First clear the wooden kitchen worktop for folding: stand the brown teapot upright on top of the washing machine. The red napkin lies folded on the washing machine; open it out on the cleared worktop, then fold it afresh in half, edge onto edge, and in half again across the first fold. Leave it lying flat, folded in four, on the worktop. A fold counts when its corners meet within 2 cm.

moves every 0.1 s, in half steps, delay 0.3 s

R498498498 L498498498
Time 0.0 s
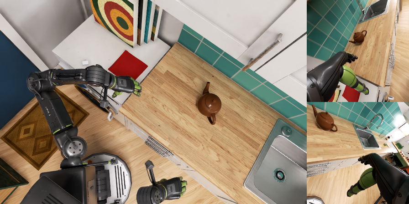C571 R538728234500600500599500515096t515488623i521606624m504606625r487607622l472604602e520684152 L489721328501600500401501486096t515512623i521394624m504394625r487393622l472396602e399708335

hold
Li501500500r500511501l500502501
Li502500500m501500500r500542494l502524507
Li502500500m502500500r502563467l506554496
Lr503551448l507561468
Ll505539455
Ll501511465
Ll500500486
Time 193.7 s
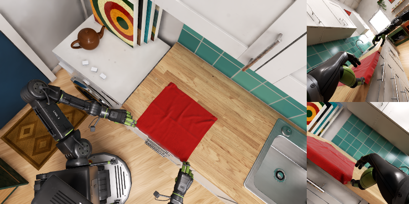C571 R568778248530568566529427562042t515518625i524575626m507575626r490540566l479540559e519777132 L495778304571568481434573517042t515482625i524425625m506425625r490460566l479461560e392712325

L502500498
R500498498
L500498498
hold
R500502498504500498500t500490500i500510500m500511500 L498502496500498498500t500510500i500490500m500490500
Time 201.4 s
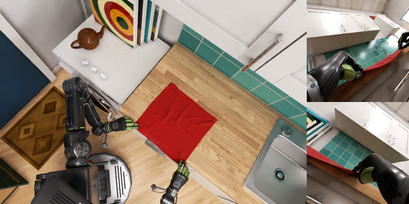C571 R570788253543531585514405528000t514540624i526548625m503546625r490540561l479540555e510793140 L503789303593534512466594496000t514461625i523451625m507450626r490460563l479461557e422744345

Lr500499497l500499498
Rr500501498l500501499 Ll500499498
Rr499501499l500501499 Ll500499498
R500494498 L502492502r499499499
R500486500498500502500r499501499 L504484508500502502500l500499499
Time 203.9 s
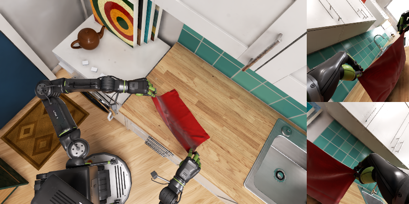C571 R568728265550557565535418545000t514540624i526548625m503546625r490543556l478542551e525773164 L522728333572569499431572501000t515461625i524452625m507449626r490457556l478458551e397732335

R496414510496506502500e506418532 L508416508502500508500
R498420506496506502500 L508420506502500508500
R500432502496504502500 L506434506500498506500
R498450502498502502500 L502452506498498504500t501485495i499504498m499507496
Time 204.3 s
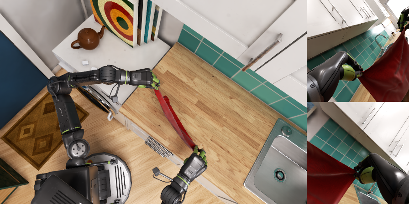C571 R568709267550562560540421547000t514540624i526548625m503546625r490543556l478542551e530752168 L523709336568574500426568500000t515461626i524452625m507450627r490457557l478458551e409733340

R498468500500502502500 L500468500t501483495i498505498m499508496r500500499
Lt501485495m499507496
L496494496t501487496i499504499m499506497
hold
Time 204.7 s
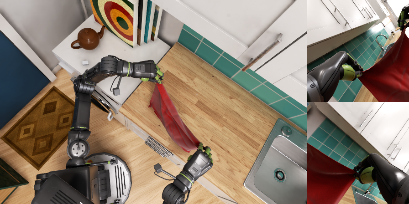C571 R568696268551564557543424548000t514540624i526548625m503546625r490543556l478542551e530738173 L525696338565576500424565499000t515461626i524452625m507450627r490457557l478458551e436740346

hold
hold
L498498498500500502500
hold
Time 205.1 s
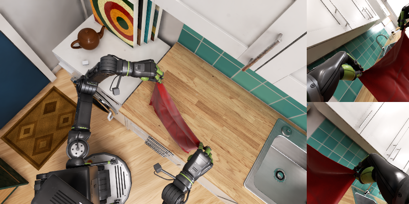C571 R567695268551564557543423548000t514540624i526548625m503546625r490543556l478542551e530737174 L524695338565576500424565500000t515461626i525451625m507449627r490457556l478458551e439740346

L498496496r500500501
hold
hold
hold
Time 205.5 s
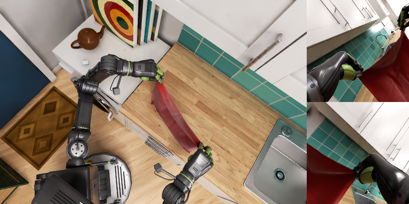C571 R568696268551564557543423548000t514540624i526548625m503546625r490543556l478542551e530737174 L524696338564577500423564499000t515461626i525451625m507449627r490457556l478458551e440740346

hold
hold
hold
hold
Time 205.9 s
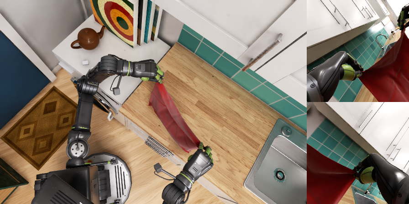C571 R568696268551564557543423548000t514540624i526548625m503546625r490543556l478542551e530737174 L524696338564577500423564499000t515461626i525451625m507449627r490457557l478458551e440740346

hold
hold
hold
hold
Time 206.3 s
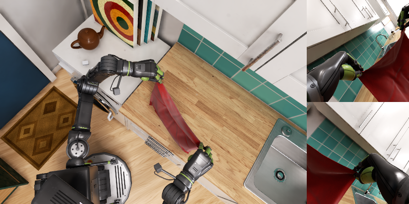C571 R568696268551564557543423548000t514540624i526548625m503546625r490543556l478542551e530737174 L524696338564577500423564499000t515461626i525451625m507449627r490457557l478458551e440740346

hold
hold
hold
hold
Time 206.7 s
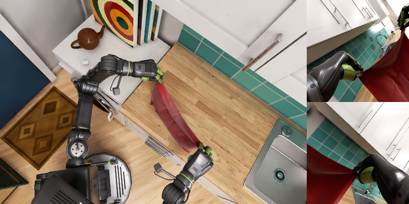C571 R568696268551564557543423548000t514540624i526548625m503546625r490543556l478542551e530737174 L524696338564577500423564499000t515461626i525451625m507449627r490457557l478458551e440740346

hold
hold
hold
hold
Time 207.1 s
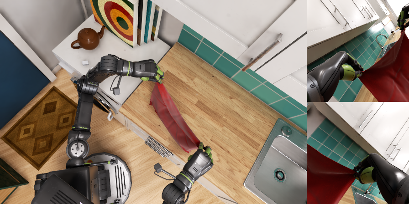C571 R568696268551564557543423548000t514540624i526548625m503546625r490543556l478542551e530737174 L524696338564577500423564499000t515461626i525451625m507449627r490457557l478458551e440740346

R500500498500504500500 L498500500
R502506500500506500500 L500506502502500498500
R504512504500510498500 L502512508
R506518506502514498500e500498502 L504516510500500498500
R508522510502514498500e500494500 L508520512
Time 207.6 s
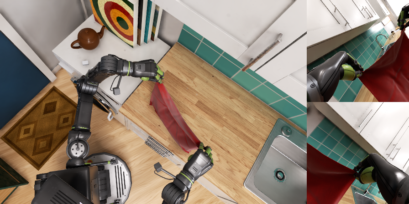C571 R568696268552564556544423547000t514540624i526548625m503546625r490543556l478542551e530737174 L524696338564577500423564500000t515461626i525451625m507449627r490457557l478458551e439740346

R512522510502514496500e500490498 L510522514500500498500
R516526512502512498500e498494504 L514524516500498498500
R518528514502510498500e498502510 L516526518500498496500e462484494
R518530518502508496500e498502512 L520530518e460478492
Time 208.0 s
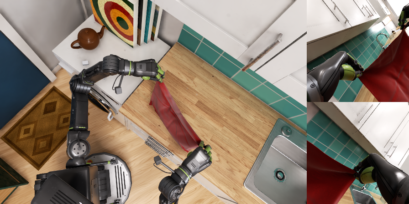C571 R570701271558563552547422542000t514540624i526548625m503546625r490543556l478542551e530737175 L526701341565576500424565500000t515461626i525451625m507449627r490457557l478458551e431739346

R520530518504506496500e498496506 L520528518502498498500t501486495m499507496e472480494
R524536518502506498500e498492504 L524534518502496498500t501487496e488494498
R528538518502504498500e498488504 L528536520500496496500
R530542520504500496500e498498504 L532542522500496496500m498507497
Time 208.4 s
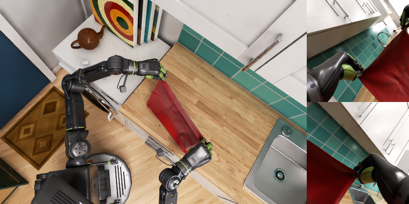C571 R575707275563561548548421538000t514540624i526548625m503545625r490543556l478542551e529736175 L531708346566575501425566499000t515461626i525451625m507449627r490457557l478458551e423736345

R536548520e498504508 L534548522500494498500e508504502
R538550522502498496500e498500514 L536550520502494498500e506500500
R536548522504498496500e496496518 L536548522502494498500
R536552520e494500524 L536552522500494498500
